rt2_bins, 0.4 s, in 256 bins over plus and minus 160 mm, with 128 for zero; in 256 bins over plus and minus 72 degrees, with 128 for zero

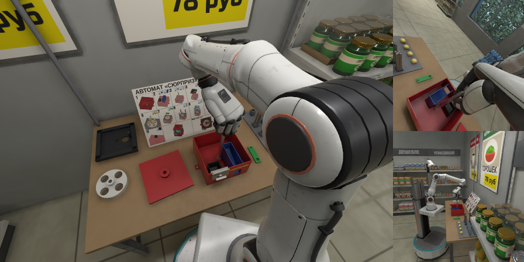R 447 146 233, 1 0 -100, -54 -84 -1, 0, tips 20 52 176, 23 80 178, 9 61 98, -14 57 88, -30 57 79. Base. Camera 16 172 722, 63 12 -77, 19 -98 0

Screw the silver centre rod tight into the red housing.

0 129 128 129 128 128 45 255 128 126 129 128 129 129 128 128 125 128 129 125 127 129 126 128 128 128
